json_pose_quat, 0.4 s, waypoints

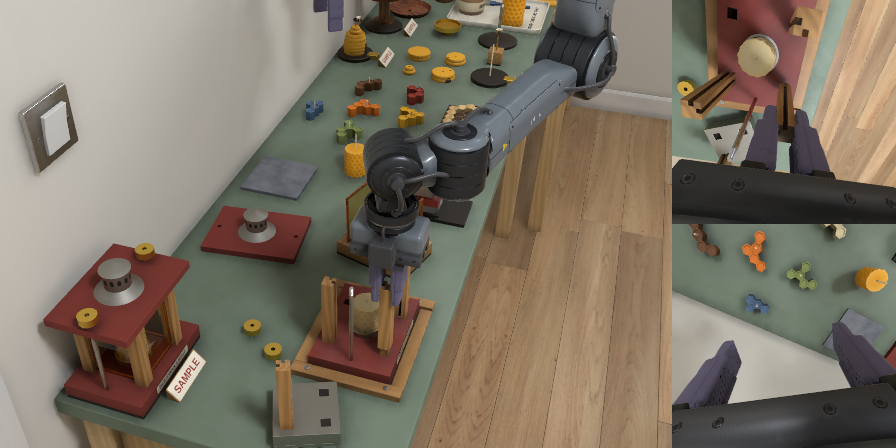R 218 -325 260, 0 0 -100, 0 100 0, 94. L 339 366 146, 0 0 -100, -81 59 0, 17. Base. Camera 639 1112 869, -23 -76 -60, -96 29 0
{"right": {"position": [0.218, -0.325, 0.260], "rotation": [0.000, 0.000, -1.000, 0.000], "gripper": 0.094}, "left": {"position": [0.339, 0.366, 0.146], "rotation": [0.001, 0.452, -0.892, 0.000], "gripper": 0.017}, "base": [0.000, 0.000, 0.000]}

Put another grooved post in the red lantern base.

{"right": {"position": [0.218, -0.326, 0.260]}, "left": {"position": [0.340, 0.365, 0.136], "gripper": 0.010}}
